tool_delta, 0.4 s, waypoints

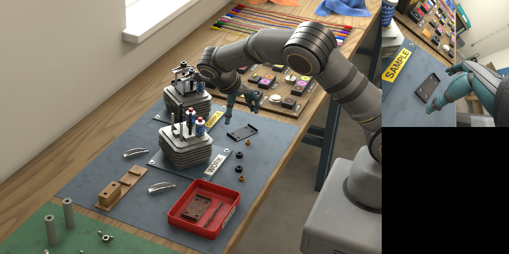R 149 821 1302, 7 99 -9, 76 1 65, 81, tips 13 -11 103, 18 89 104, 3 89 105. Base. Camera 887, 1 55 83, 100 -2 0

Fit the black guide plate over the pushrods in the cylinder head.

R506511554500499507500t500500500i500500500m500500500 B500500500
